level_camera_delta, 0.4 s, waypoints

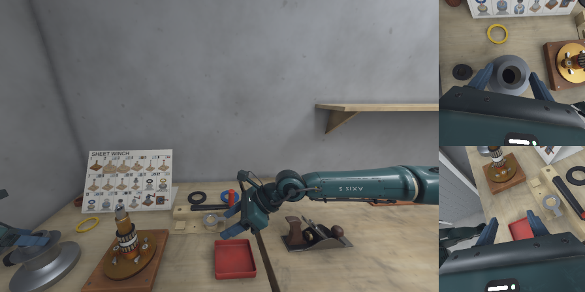R 22 352 323, -70 70 11, 16 0 99, 62. L -558 404 322, 18 81 55, 96 -1 -30, 77. Base. Head -18 19. Camera 541, 0 33 94, 100 0 0

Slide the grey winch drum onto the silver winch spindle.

R500500500 L500514500500500500500 B500500500
